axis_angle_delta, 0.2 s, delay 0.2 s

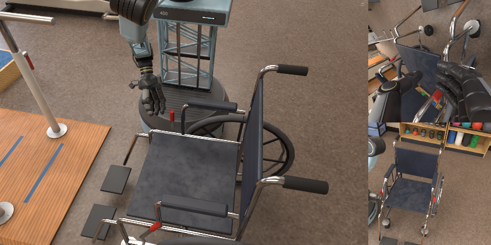R 474 -46 584, 66 31 -68, -75 19 -63, 32, tips 0 -28 176, 30 26 178, 0 27 178, -30 27 178. Camera 1340 286 1523, -65 -14 -74, -21 98 0

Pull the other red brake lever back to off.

position: 0.7 3.3 0.3; rotation: 0.60 0.42 0.68 0.1; gripper: 3.1; thumb: 0.0 0.1 0.0; index: 0.0 0.0 0.0; middle: 0.0 -0.1 0.0; ring: 0.0 0.0 0.0
